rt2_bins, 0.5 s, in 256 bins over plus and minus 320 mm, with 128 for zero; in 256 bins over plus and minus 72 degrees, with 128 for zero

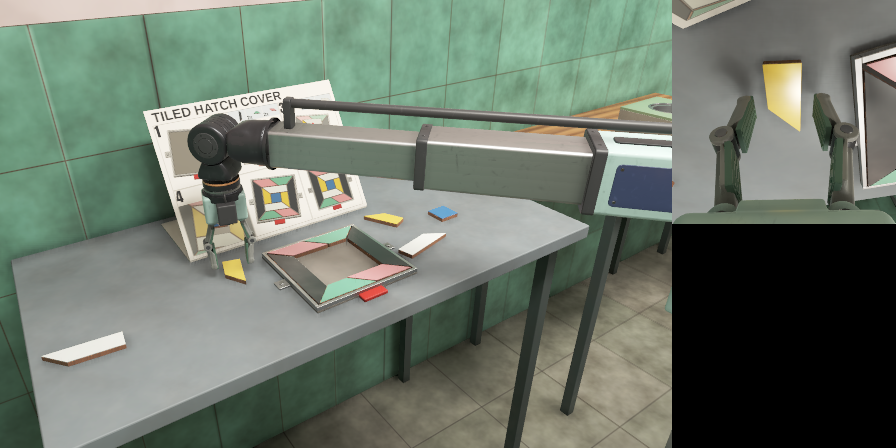R 640 -656 875, 0 0 -100, -96 29 0, 52. Base. Camera 930 160 1384, -47 -75 -47, -84 55 -3

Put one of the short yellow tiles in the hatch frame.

0 128 127 122 128 128 128 115 128 128 128
